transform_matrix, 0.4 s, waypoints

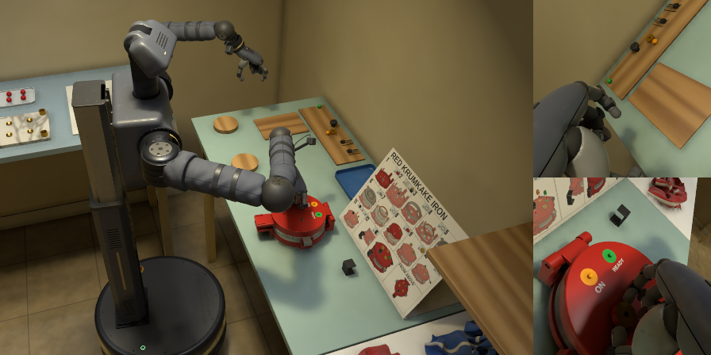R 475 -198 79, 0 0 -100, 21 -98 0, 18, tips 16 24 106, 17 69 108, 6 45 63, -10 43 56, -22 41 51. L 451 402 184, 0 0 -100, -98 18 0, 42, tips 15 -7 118, 15 -86 120, 7 -43 74, -10 -40 66, -21 -39 59. Base. Camera 67 -1402 1295, 19 73 -66, 98 -22 4
right matrix: 0.978 0.208 0.001 0.475 0.208 -0.978 -0.001 -0.198 0.001 0.001 -1.000 0.079; gripper: 0.018; thumb: 0.016 0.024 0.106; index: 0.017 0.069 0.108; middle: 0.006 0.045 0.063; ring: -0.010 0.043 0.056; little: -0.022 0.041 0.051
left matrix: -0.181 -0.983 0.003 0.451 -0.983 0.181 0.001 0.402 -0.001 -0.002 -1.000 0.184; gripper: 0.042; thumb: 0.015 -0.007 0.118; index: 0.015 -0.086 0.120; middle: 0.007 -0.043 0.074; ring: -0.010 -0.040 0.066; little: -0.021 -0.039 0.059
base: 0.000 0.000 0.000

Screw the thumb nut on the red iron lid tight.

right matrix: 0.620 0.785 0.001 0.477 0.785 -0.620 0.006 -0.199 0.005 -0.003 -1.000 0.078; gripper: 0.017; thumb: 0.017 0.024 0.107; index: 0.017 0.069 0.107; middle: 0.006 0.044 0.073; ring: -0.010 0.041 0.065; little: -0.021 0.039 0.059
left matrix: -0.181 -0.983 0.003 0.451 -0.983 0.181 0.001 0.402 -0.001 -0.003 -1.000 0.184; ring: -0.010 -0.040 0.065
